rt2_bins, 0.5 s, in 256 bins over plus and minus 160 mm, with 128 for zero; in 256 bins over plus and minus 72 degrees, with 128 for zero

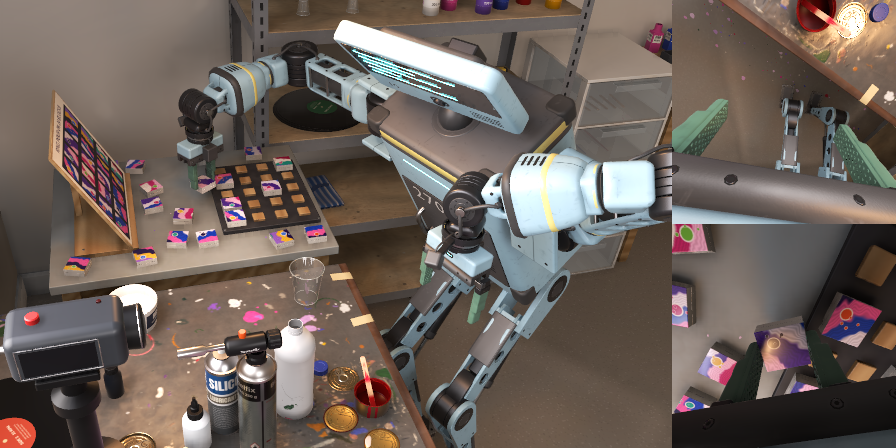R 394 -574 59, 0 -1 -100, -97 -24 0, 45. L 324 218 212, 0 -2 -100, 0 -100 2, 110. Base. Camera 1082 816 1026, -52 -63 -58, -80 60 5

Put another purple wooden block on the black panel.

0 95 153 128 128 129 212 179 128 128 128 128 128 128 0 128 128 128
